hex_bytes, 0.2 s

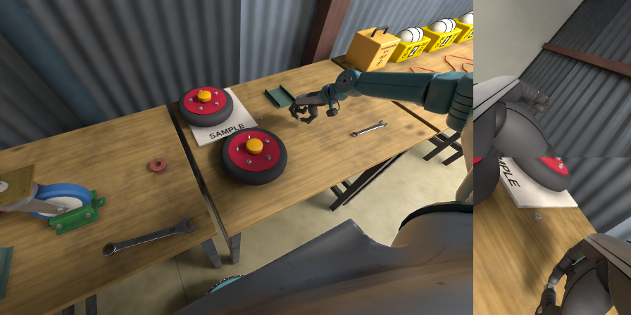R 239 516 553, 0 100 1, -74 -1 67, 2, tips 18 34 106, 19 58 108, 6 44 64. L -552 -95 73, -34 -2 94, 90 26 34, 96, tips 15 12 123, 21 -106 124, 4 -106 125. Base. Head -25 54. Camera 536, 0 81 59, 100 0 0

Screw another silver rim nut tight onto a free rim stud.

8C884F6A479A79C677FF6800800800800800800800800800800800800800800800000800800800800800800800800800800800800800800
